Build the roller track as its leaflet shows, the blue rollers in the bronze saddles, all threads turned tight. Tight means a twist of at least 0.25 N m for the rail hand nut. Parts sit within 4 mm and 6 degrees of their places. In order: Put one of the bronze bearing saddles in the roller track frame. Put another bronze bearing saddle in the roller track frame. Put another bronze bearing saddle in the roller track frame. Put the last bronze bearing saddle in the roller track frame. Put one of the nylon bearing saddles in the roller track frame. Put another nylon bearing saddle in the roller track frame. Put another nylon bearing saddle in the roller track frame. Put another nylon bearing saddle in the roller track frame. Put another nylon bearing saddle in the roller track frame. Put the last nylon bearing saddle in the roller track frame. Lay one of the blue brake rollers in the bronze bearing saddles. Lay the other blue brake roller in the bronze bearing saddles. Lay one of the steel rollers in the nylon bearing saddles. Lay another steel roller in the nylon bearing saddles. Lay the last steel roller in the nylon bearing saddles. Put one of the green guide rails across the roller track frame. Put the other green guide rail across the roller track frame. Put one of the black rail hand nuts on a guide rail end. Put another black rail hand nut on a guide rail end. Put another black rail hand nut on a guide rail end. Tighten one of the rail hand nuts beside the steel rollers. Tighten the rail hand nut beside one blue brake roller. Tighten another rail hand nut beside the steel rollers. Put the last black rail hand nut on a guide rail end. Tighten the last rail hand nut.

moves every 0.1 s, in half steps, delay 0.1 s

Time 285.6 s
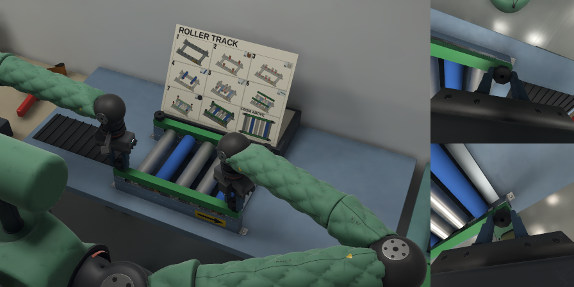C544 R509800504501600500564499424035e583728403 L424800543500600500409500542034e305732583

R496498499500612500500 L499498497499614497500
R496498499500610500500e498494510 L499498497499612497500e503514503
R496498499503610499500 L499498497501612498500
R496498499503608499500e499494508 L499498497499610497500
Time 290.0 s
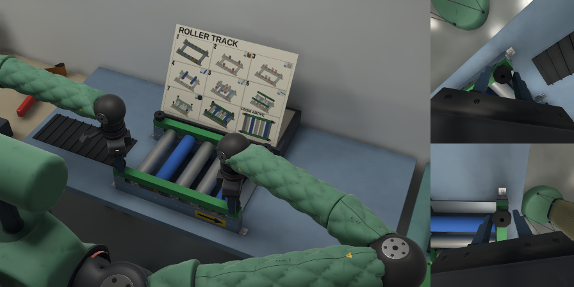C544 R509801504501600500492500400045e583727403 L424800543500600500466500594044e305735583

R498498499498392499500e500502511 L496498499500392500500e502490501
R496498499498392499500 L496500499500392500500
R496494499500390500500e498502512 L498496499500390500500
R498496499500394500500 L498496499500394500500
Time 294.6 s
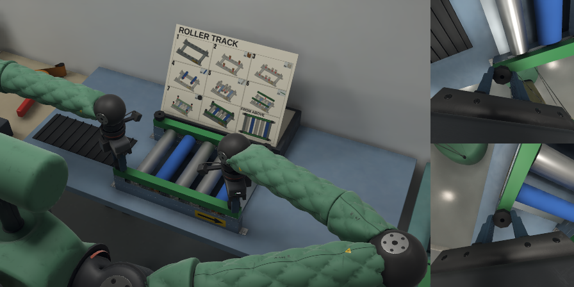C544 R509801504500600500495500600034e582723403 L424801544500600500546500411034e305742584

R496498499500604500510e497490514 L497498497500604500510
R496498499500564500500 L497498497500564500500
L497498497500526500500
R498498499500504500500
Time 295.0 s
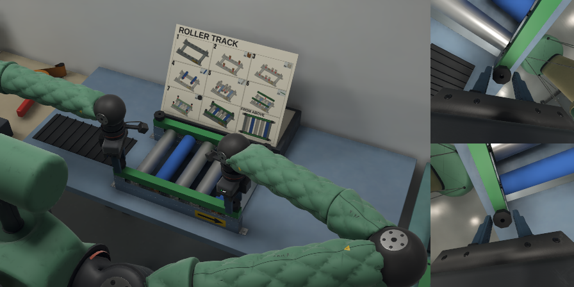C544 R509801504500600500551500586044e582721404 L424801543500600500488500401044e305743584

R500496500500494500500 L498498499500492500500
R498496499498456499500 L498498499500454500500e502496501
R496496499498416499500 L496498499500416500500
R496498499500394500500e500504511 L496498499500394500500
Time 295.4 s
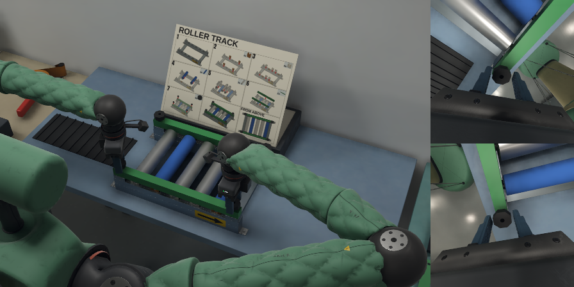C544 R509801504500600499533500594044e582722404 L424801543500600500509500400044e305742584

R499498497500390500500 L496498499500390500500
R499496497500390500500 L498496499500390500500e502494501
R498496499500390500500 L498498499500390500500
R496496500500390500500e500504511 L498498499500390500500e503494503
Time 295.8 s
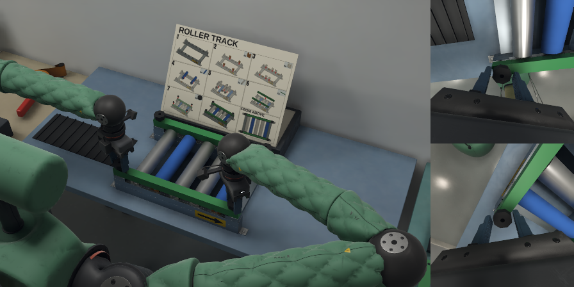C544 R509801503500600500455501589044e582723404 L424801543500600500578500437044e305741584

R496498499500392500500 L498498499498392499500
R498498499500392500500e501502509 L498496499500392500500e500494500
R498498499500392500500 L496498499500392500500
R498496499500392500500e500504511 L496498499500394500500e502494501
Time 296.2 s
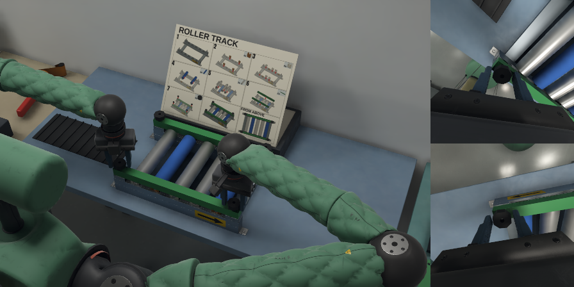C544 R509801504500600500405500530044e583725404 L424801543500600500599500512044e305739584

R496498499500392500500 L498498499500392500500
R496496499500394500500e500504511 L498496499500392500500
R498498499498392499500 L496498499500392500500
R498496499500390500500e500504511 L496498499500392500500e503492497
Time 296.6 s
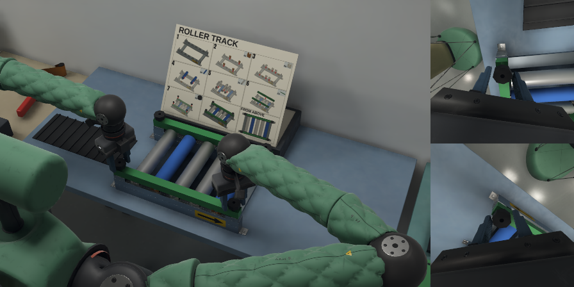C544 R509801504500600500412500453044e583726404 L424801543500600499561500579044e305738584

R496496499500392500500 L498498499500392500500
R497496497500390500500e499502508 L498496499500390500500
R498498499500392500500 L498496499500390500500e502496501
R498496499500390500500 L496498499500390500500
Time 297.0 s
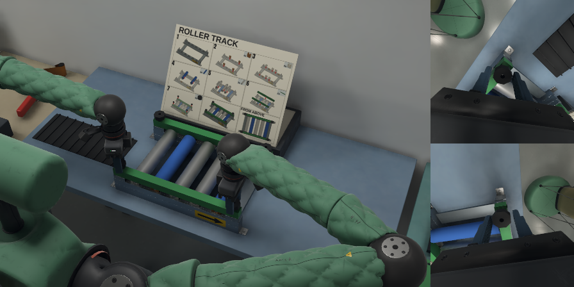C544 R509801503501600500471500404044e583727404 L424801543500600500487500599044e305736583

R498496499498390499500 L496498499500390500500e504492500
R498498499498392499500 L498498499500392500500
R498498499500390500500e500504511 L498498499500390500500e507492498
R496498499500392500500 L499498497500392500500
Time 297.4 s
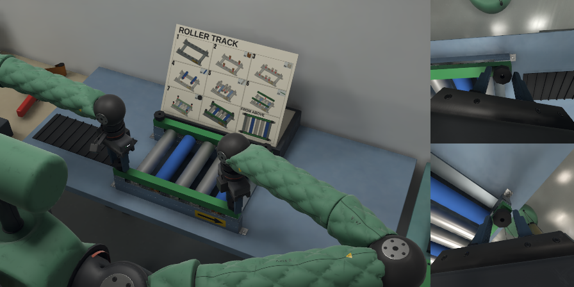C544 R509801504501600500549499413044e583728404 L424801543500600500419500559044e305733583

R496496499500392500500e500502511 L497496497500392500500e504492500
R496496499498392499500 L496498499500392500500
R498496499498390499500e500504511 L498498499500392500500e504492501
R498498499500392500500 L498498499498392499500
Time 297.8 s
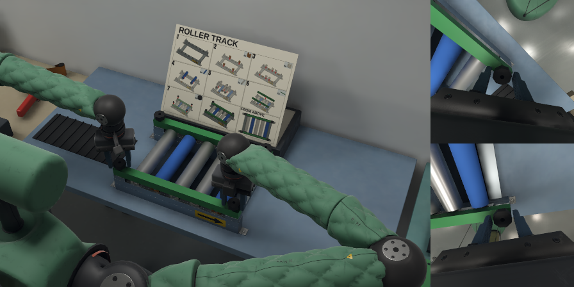C544 R509801504501600500597499474044e583729404 L424801543500600500401500484044e305731583

R498498499500400500500e502506507 L498496499500400500500
R496498499500436500500 L496498499499436502500
R496496499 L496498499500474500500
hold
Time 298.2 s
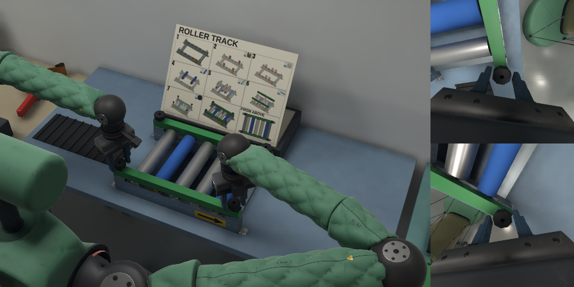C544 R509801504500600500595500531044e584730403 L424801543500600499426500432044e306729583

R498496499498500499460 L498496499500500500460
R498496499500500500460 L498496499500502500460
R498496499500500500460 L498498499500500500460
R496496499500500500490 L496498499500500500490
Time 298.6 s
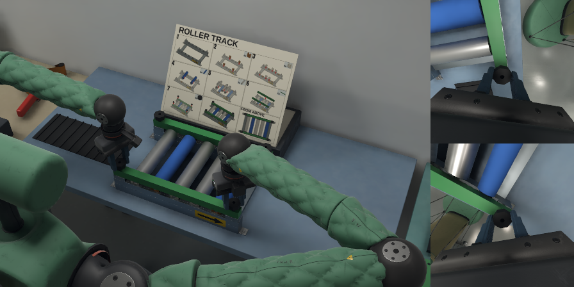C544 R509801504500600500595500532035e584730404 L424801543500600500426500432034e306730583

R496496499500500500490 L496498499500500500490
R496496499500500500490 L496498499500500500490
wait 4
R496498499501544498500 L496498499500544500500e501506503
R496498499501588498500e498492512 L496498499500588500500
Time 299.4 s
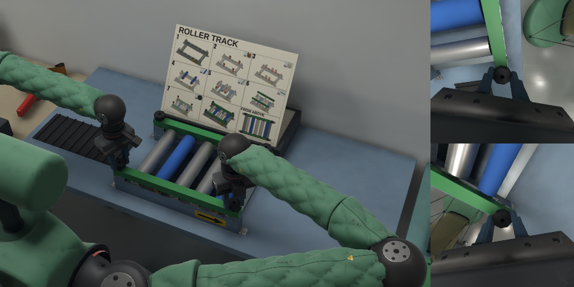C544 R509801504500600500596500528034e584730404 L424801543500600500424500435034e305730583

R496498499501606498500 L496498499500608500500
R496498499501612498500e499496508 L498498499501612498500e507516505
R496498499501612498500 L498498499501610498500
R496498499501610498500e498494510 L498498499501608498500e502514505
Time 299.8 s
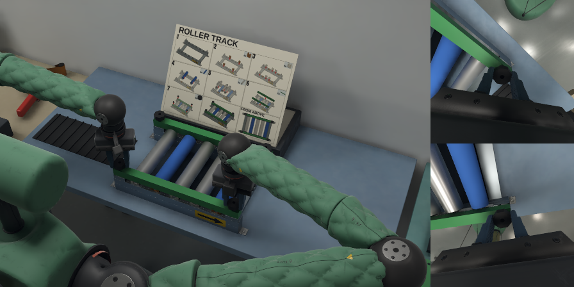C544 R509801504500600500589500454034e583729404 L424801543500600500400500506034e305731583

R496498499501610498500 L498498499501608498500
R496498499501610498500e498492510 L498498499501608498500e503514503
R496498499501610498500 L499498497499608497500
R496498499501610498500e498492512 L499498497499608497500e503514503
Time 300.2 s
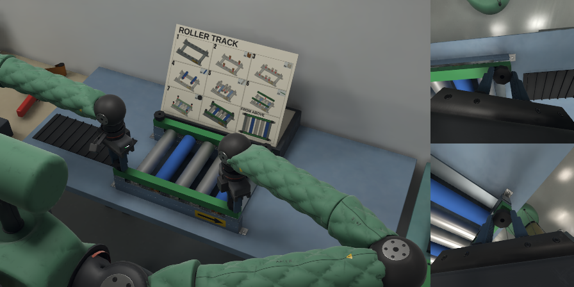C544 R509801504500600500529500404034e583728403 L424801543500600500435500576034e305734583

R496498499501610498500 L499498497499610497500
R496498499501608498500e499494513 L499498497499608497500e502514501
R496498499501610498500 L499498497499610497500
R496498499501608498500e496490516 L499500497499608497500
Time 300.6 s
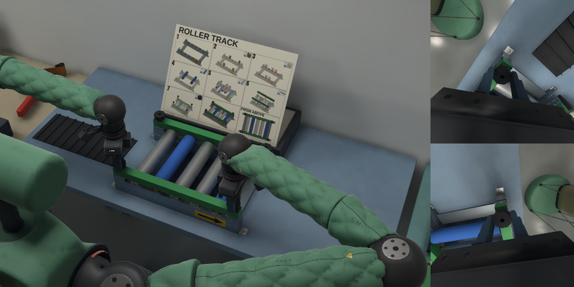C544 R509801504500600500451500413034e583727403 L424801543500600500509500600034e305735583

R496498499501608498500 L500500496499606497500
R496498499501610498500e499490515 L500500496498610499500e502512501
R496498499501612498500 L500500496498610499500
R496498499501612498500e496488516 L500500496498610499500
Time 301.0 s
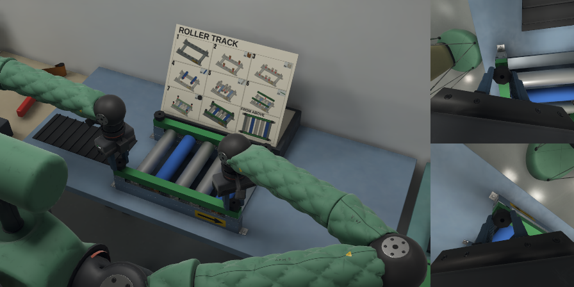C544 R509801504500600500404500473034e583726403 L424801544500600500577500563034e305737584

R496498499501610498500 L500500496498608499500
R496498499501610498500 L498500495498610499500e501514503
R496498499501608498500 L498500495498608499500
R496498499501608498500e498492516 L498500495498608499500e502512501
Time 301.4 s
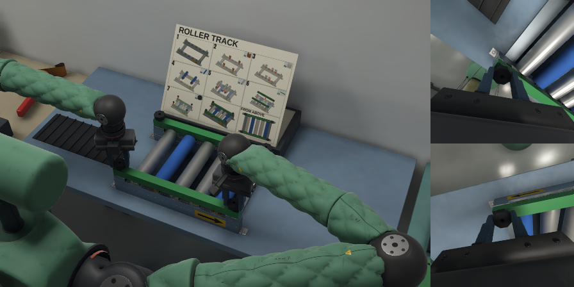C544 R509801504500600500414500550034e583725403 L424801544500600500599500489034e305739584

R496498499501610498500 L498500495498610499500
R496498499501610498500e497490514 L498500495498610499500e503512503
R496498499500610500500 L498500495498610499500
R496498499500608500500e497490514 L497500497498608499500
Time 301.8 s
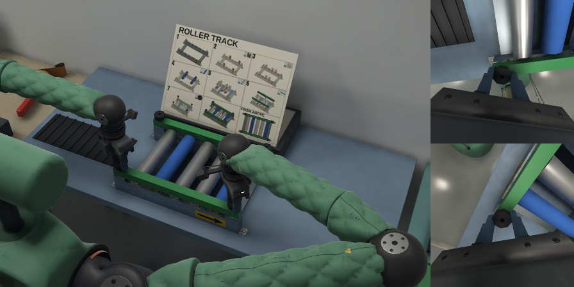C544 R509801504500600500475500597034e582723403 L424801544500600500562500422034e305741584

R496498499501610498500 L497500497498610499500
R496498499500602500510 L497500497500602500510e501510503
R496498499500564500500 L497500497500566500500
R497498497500526500500
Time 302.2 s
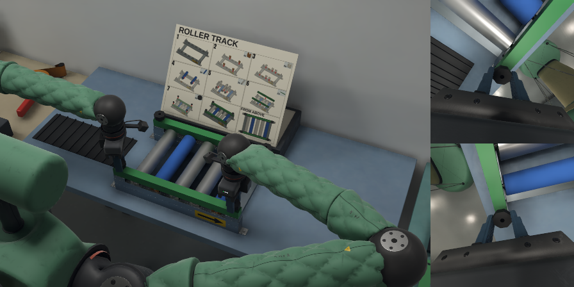C544 R509801504500600500547500588040e582722404 L424801543500600500493500400034e305743584

hold
R498496499500492500500 L496498499500494500500
R498496499500454500500e498496512 L496498499500462500500
R498496499498414499500 L498498499500426500500
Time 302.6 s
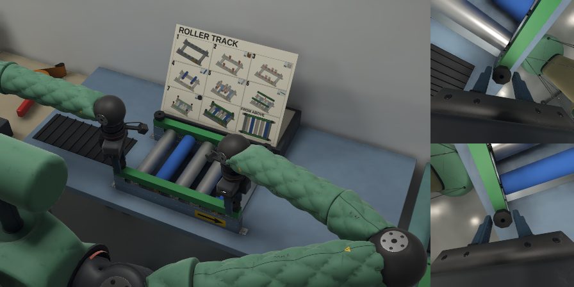C544 R509801503500600500546500589044e582722404 L424801543500600500493500400044e305743584

R498496499500396500500 L498496499498410499500e504500500
R498498499500392500500 L498496499498406499500
R498498499500392500500e500504511 L496498499500408500500e502494501
R496498499500390500500 L498498499500408500500
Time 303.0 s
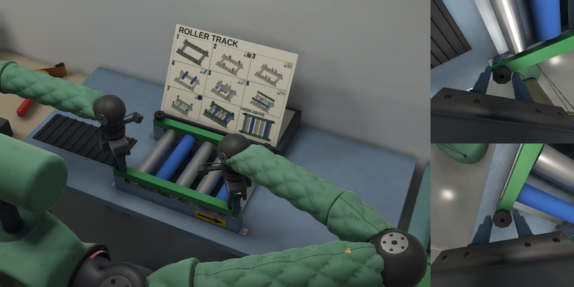C544 R509801503500600500473500596044e582723403 L424801543500600499555499416044e305742584

R496496499500392500500e500504511 L498496499500408500500
R496498499500390500500 L498498499500404500500
R497496501500392500500e500504511 L498498499500406500500e504496501
R498498499500390500500 L496498499500406500500
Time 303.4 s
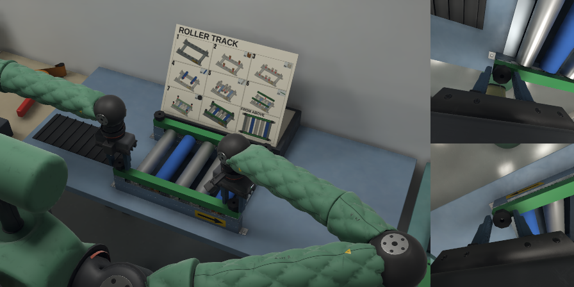C544 R509801504500600500412500548044e583724404 L424801543500600500595500470044e305741584

R498496499500392500500e500504511 L496496499500408500500e502494501
R496498499500394500500 L496498499500408500500
R496496499500394500500e500502511 L498498499500408500500
R499498497500392500500 L498498499500408500500
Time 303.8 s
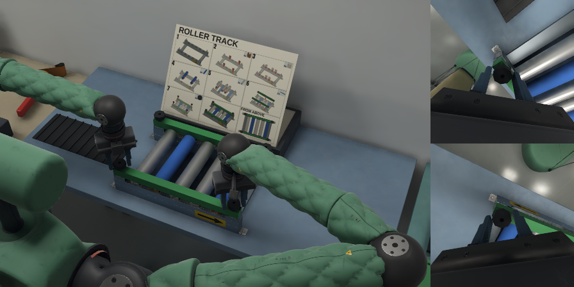C544 R509801504500600500404500472044e583726404 L424801543500600500593500536044e305739584

R498496499500388500500e501504509 L498496499500406500500e503494499
R498498499500392500500 L499498497500406500500
R498496499500394500500e500502511 L498498499500408500500e503494499
R496496499500390500500 L496498499500406500500
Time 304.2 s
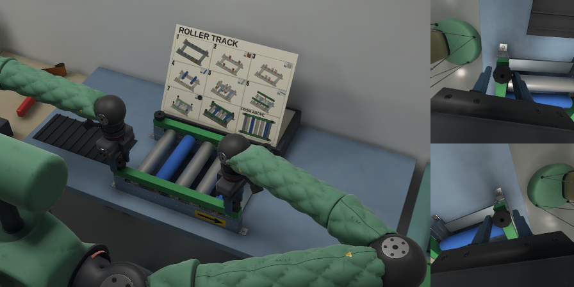C544 R509801504500600500454500411044e583727403 L424801543500600500548500587044e305737584

R496496499500392500500e500504511 L496496499500408500500
R496498499498392499500 L496498499500408500500
R498498499498392499500e500504511 L498498499500408500500e503496503
R498498499500392500500 L498498499500406500500
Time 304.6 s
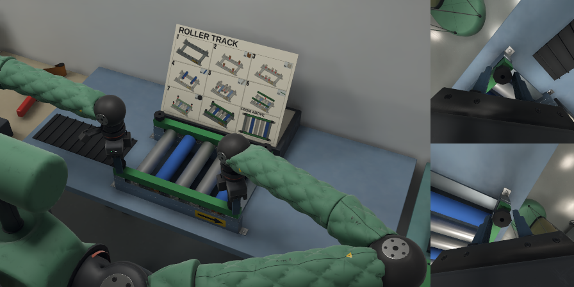C544 R509801503501600500531499405044e583728404 L424801543500600500483500599044e305736584

R498496499500392500500e500504506 L499496497500406500500e506494502
R496496499500392500500 L497498497500408500500
R498496499500392500500e500502511 L496498499500408500500e503496499
R498498499498390499500 L496498500500406500500
